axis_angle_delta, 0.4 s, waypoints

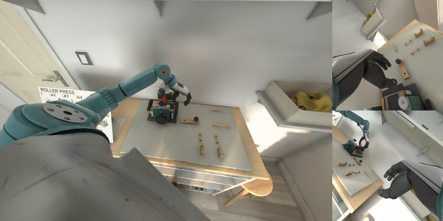R 451 -295 1164, 27 38 -88, 51 72 47, 40, tips 15 19 125, 24 74 126, 6 74 125. L 494 294 1067, 0 1 -100, -71 71 1, 42, tips 15 -19 125, 24 -76 126, 6 -76 125. Base. Head 41 47. Camera 90 52 1503, 52 45 -73, 66 -76 0

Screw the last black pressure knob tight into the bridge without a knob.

right position: 0.0 0.0 0.0; rotation: 0.29 0.03 -0.96 0.1; gripper: 4.0; thumb: 0.0 0.0 0.0; index: 0.0 0.0 0.0; middle: 0.0 0.0 0.0
left position: 3.9 -6.0 -2.7; rotation: -0.01 -0.01 1.00 29.8; gripper: 4.2; thumb: 0.0 0.0 0.0; index: 0.0 0.0 0.0; middle: 0.0 0.0 0.0
base: 0.0 0.0 0.0
head: -0.1 0.0
